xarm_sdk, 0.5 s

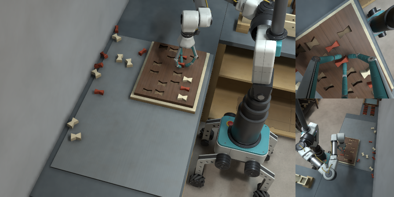R 418 -3 862, 1 0 -100, -49 87 0, 25, tips 0 -19 200, 17 10 199, -17 9 199. Base. Camera 257 1370 2259, 15 -61 -78, -96 -27 2
arm.set_servo_cartesian([417.8, -3.4, 862.4, -179.9, 0.3, -150.7])
arm.set_gripper_position(123)
arm.move_thumb(0.0, -19.0, 199.6)
arm.move_index(16.7, 9.6, 199.0)
arm.move_middle(-16.5, 9.5, 199.2)
base.move(0.0, 0.0, 0.0)

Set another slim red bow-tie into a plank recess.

arm.set_servo_cartesian([423.0, -6.3, 880.8, -180.0, 0.2, -162.4])
arm.set_gripper_position(126)
arm.move_thumb(0.0, -19.1, 199.6)
arm.move_index(16.2, 9.3, 199.2)
arm.move_middle(-16.9, 9.8, 199.3)
